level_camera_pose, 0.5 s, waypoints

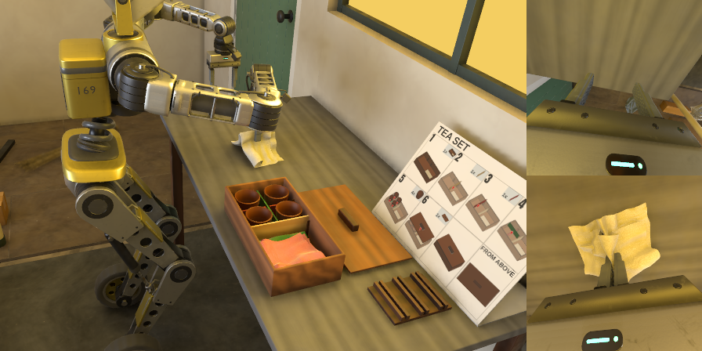R 29 740 1397, -1 100 -1, 43 0 -90, 3. L -100 685 1678, 0 100 0, -93 0 -36, 70. Base. Camera 803, 4 53 84, 100 -7 0
R507685599499600499543500410003 L475671669500600500407500464070 B500500500

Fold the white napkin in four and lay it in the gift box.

R507680599500600500543499410000 L475671670
